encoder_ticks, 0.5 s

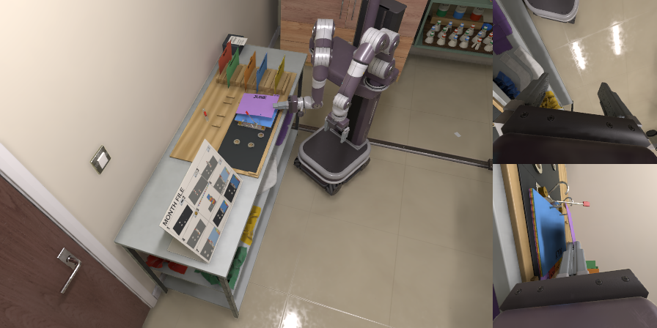R joints -40 49 46 87 79 -86 87, 461 -138 80, 77 -64 -7, 11 2 99, 1. L joints 7 12 36 101 0 31 -7, 403 230 113, 0 0 -100, 0 100 0, 94. Torso joints 690. Base. Camera 1416 864 1482, -34 -47 -81, -75 65 -6
1593,2607,2573,3040,2952,1065,3044,1,2124,2183,2456,3195,2047,2406,1973,94,690,0,0,2048

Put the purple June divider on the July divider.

1599,2628,2551,3006,2948,1071,3009,0,2124,2183,2456,3195,2047,2406,1973,94,690,0,0,2048
